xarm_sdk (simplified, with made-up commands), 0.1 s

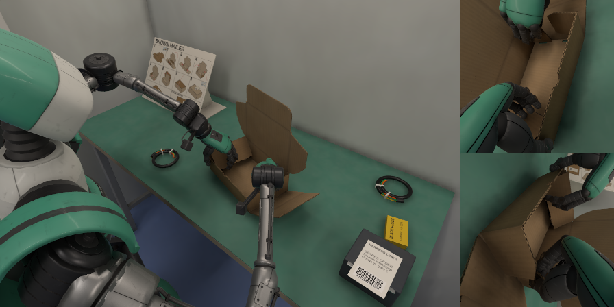R 576 -109 49, 59 -9 -80, 7 100 -6, 0, tips 14 40 123, 20 52 126, 5 53 124, -12 53 120, -28 50 110. L 495 81 54, -1 22 -98, -77 62 14, 52, tips 16 -14 125, 21 -81 126, 4 -81 125, -13 -78 122, -28 -78 110. Base. Camera 150 -533 668, 42 65 -63, 82 -57 -5
right.set_servo_cartesian([575.6, -108.6, 49.5, -175.7, 36.4, 178.5])
right.set_gripper_position(0)
right.move_thumb(13.5, 40.2, 123.3)
right.move_index(20.3, 52.1, 126.0)
right.move_middle(4.5, 52.5, 123.5)
right.move_ring(-11.8, 52.6, 120.3)
right.move_little(-28.1, 49.6, 109.6)
left.set_servo_cartesian([495.4, 80.9, 53.6, 171.6, 9.2, -130.0])
left.set_gripper_position(457)
left.move_thumb(15.6, -14.4, 124.6)
left.move_index(21.2, -81.2, 125.8)
left.move_middle(3.6, -80.8, 125.3)
left.move_ring(-12.5, -78.4, 122.3)
left.move_little(-27.8, -78.2, 109.5)
base.move(0.0, 0.0, 0.0)

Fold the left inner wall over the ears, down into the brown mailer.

right.set_servo_cartesian([575.5, -109.1, 41.0, -175.1, 35.6, 178.7])
right.move_thumb(22.3, 70.2, 108.3)
right.move_index(19.0, 29.9, 115.0)
right.move_middle(4.9, 47.1, 120.8)
right.move_ring(-11.6, 51.5, 120.0)
right.move_little(-28.0, 49.6, 109.6)
left.set_servo_cartesian([494.0, 84.2, 54.3, 176.7, 14.0, -130.0])
left.set_gripper_position(435)
left.move_thumb(15.1, -16.4, 123.5)
left.move_index(21.2, -80.9, 125.8)
left.move_middle(3.6, -81.1, 125.3)
left.move_ring(-13.5, -76.8, 122.6)
left.move_little(-27.8, -78.4, 109.5)
base.move(0.1, 0.0, 0.0)
